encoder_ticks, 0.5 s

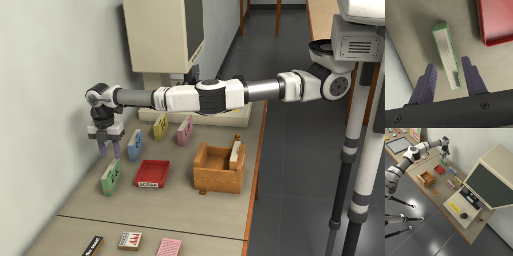R joints -32 90 96 38 86 87 80, 925 161 121, 0 1 -100, -100 -7 0, 38. Torso joints 685. Base. Camera 343 1106 821, 25 -83 -50, -97 -25 -6
1687,3073,3136,2477,3029,3037,2958,38,685,0,0,2048

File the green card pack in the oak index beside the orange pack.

1699,3049,3143,2442,3036,3015,2969,38,685,0,0,2048
